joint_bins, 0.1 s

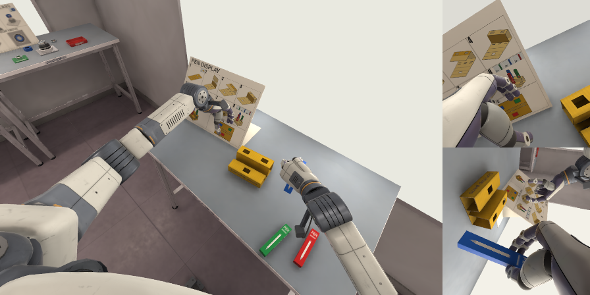R joints 9 24 -33 116 -1 -47 -40, 558 -110 1014, 79 -29 -53, 37 93 4, 20, tips 15 30 124, 24 64 125, 6 66 123, -10 43 56, -22 42 51. L joints 52 25 -42 61 56 -58 2, 716 185 993, -6 -17 -98, -95 31 0, 64, tips 15 -7 124, 23 -86 125, 6 -86 125, -10 -40 66, -21 -40 59. Torso joints 849. Camera 124 22 1558, 63 19 -75, 29 -96 0

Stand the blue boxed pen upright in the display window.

133 112 123 113 109 136 127 14 128 128 128 128 128 128 128 128 128 128 128 128 128 128 128 128 128 128 129 128 128 128 172 128 128 128 128 128 128 128 128 128 128 128 128 128 128 128 128
